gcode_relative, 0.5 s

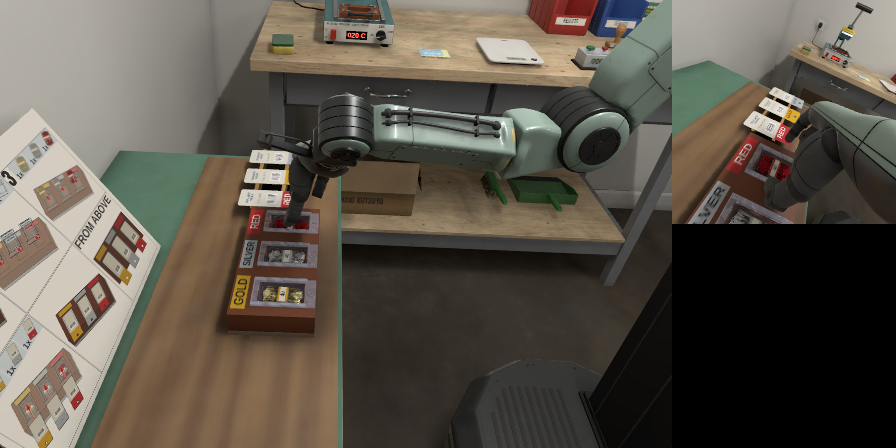R 716 -9 91, 26 1 -97, 4 -100 0, 45, tips 22 14 144, 19 104 147, 8 53 89, -13 48 79. Base. Camera 635 721 613, 0 -80 -61, -100 -4 5

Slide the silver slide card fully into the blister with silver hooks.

G91 G1 X0.2 Y-0.4 Z0.0 A0.0 B0.0 C0.0 S81.3
M100 (thumb) -2.6 -11.8 -0.7
M100 (index) 0.5 8.8 -0.7
